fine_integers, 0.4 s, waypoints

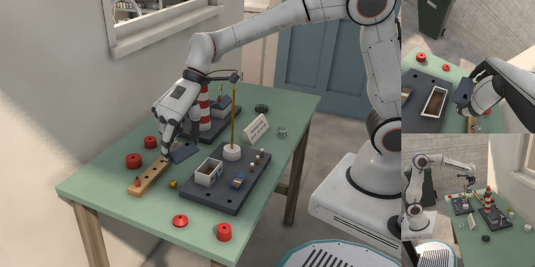R 512 367 132, 1 1 -100, 1 100 1, 60, tips 21 12 177, 21 122 178, 9 64 89, -14 61 79, -31 60 72. Base. Camera -68 939 666, 57 -64 -51, -76 -65 -2
51236,36709,13222,129,31297,127,5959,2121,1198,17687,2143,12188,17801,918,6385,8869,-1400,6120,7907,-3128,5966,7210,0,0,0

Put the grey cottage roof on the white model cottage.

45647,32076,11550,-3164,31327,11,4447,2146,2518,17639,2220,10834,17790,920,6388,8860,-1417,6157,7875,-3076,5963,7215,-4,-5,0
